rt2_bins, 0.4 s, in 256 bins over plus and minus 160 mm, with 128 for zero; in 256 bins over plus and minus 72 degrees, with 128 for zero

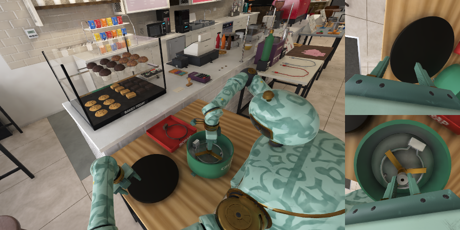R 394 -47 114, 0 1 -100, 63 -78 0, 27. L 533 345 68, 0 -31 -95, 0 -95 31, 69. Base. Camera 90 442 730, 61 -52 -59, -69 -72 -8

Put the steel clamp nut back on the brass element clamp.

0 128 128 121 128 128 128 215 128 128 128 128 128 128 96 128 128 128
